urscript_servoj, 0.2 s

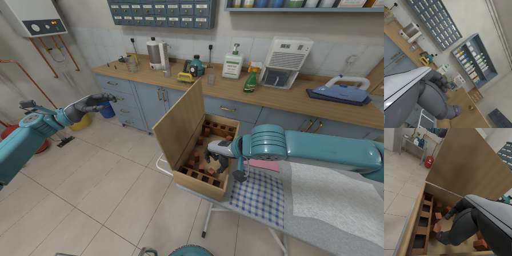R joints 81 41 -87 127 55 -61 48, 395 -45 982, -6 6 -100, 70 71 0, 22, tips 15 21 124, 15 72 125, 6 44 74. L joints 24 58 -6 78 150 -60 9, 509 356 1147, -3 -99 13, -100 3 0, 47, tips 15 -16 124, 21 -78 126, 4 -78 125. Torso joints 336. Base. Head 6 43. Camera 141 8 1397, 73 7 -68, 10 -99 0
servoj([1.4142, 0.7190, -1.5130, 2.2210, 0.9531, -1.0648, 0.8303]) # right
rq_move(196) # right
set_thumb([0.015, 0.021, 0.124]) # right
set_index([0.015, 0.072, 0.125]) # right
set_middle([0.006, 0.044, 0.074]) # right
servoj([0.4268, 1.0077, -0.1084, 1.3669, 2.6154, -1.0556, 0.1571]) # left
rq_move(131) # left
set_thumb([0.015, -0.016, 0.124]) # left
set_index([0.021, -0.078, 0.126]) # left
set_middle([0.004, -0.078, 0.125]) # left
set_torso([0.336])
set_base([0.000, 0.000, 0.0000])
set_head([0.1007, 0.7516])

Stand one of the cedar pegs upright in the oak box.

rq_move(216) # right
set_thumb([0.015, 0.029, 0.123]) # right
set_index([0.016, 0.063, 0.124]) # right
set_middle([0.006, 0.044, 0.073]) # right
set_thumb([0.016, -0.016, 0.124]) # left
set_index([0.021, -0.078, 0.125]) # left
set_middle([0.004, -0.077, 0.125]) # left
set_base([0.000, 0.000, -0.0002])
